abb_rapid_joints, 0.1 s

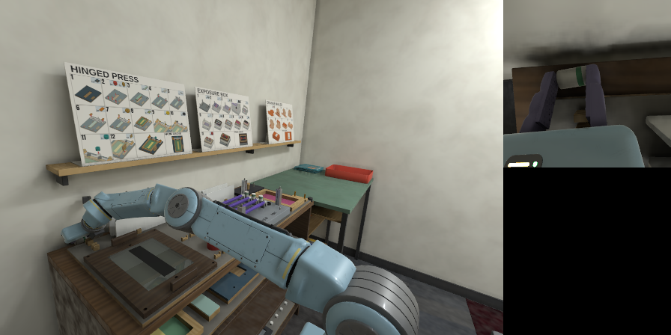R joints 3 78 35 34 -65 35 -166, 916 72 828, 72 3 -70, 9 -99 5, 33. Torso joints 458. Base. Camera 60 346 1254, 54 -81 -21, -82 -57 6
MoveAbsJ [3.3,78.1,35.1,34.0,-64.8,35.3,-165.9], vmax, fine, tool0;
g_MoveTo 32.6;
Set_torso [457.9];
Set_base [0.0,0.0,0.0];

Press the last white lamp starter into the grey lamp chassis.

MoveAbsJ [4.4,73.5,32.9,41.4,-65.4,33.1,-158.9], vmax, fine, tool0;
g_MoveTo 0.8;
Set_base [0.0,-0.2,0.0];
